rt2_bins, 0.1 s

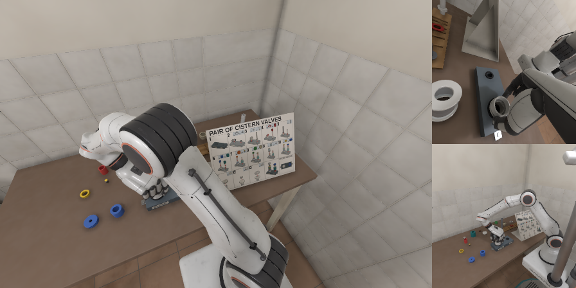R 471 212 64, 0 0 -100, -63 -77 0, 35, tips 22 28 177, 21 105 178, 9 64 89, -14 60 79, -31 59 72. Base. Camera 16 126 737, 64 -28 -71, -40 -92 0

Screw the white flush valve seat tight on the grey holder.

0 128 128 128 128 128 167 178 128 126 128 128 128 128 128 127 132 128 128 130 128 127 130 128 128 128
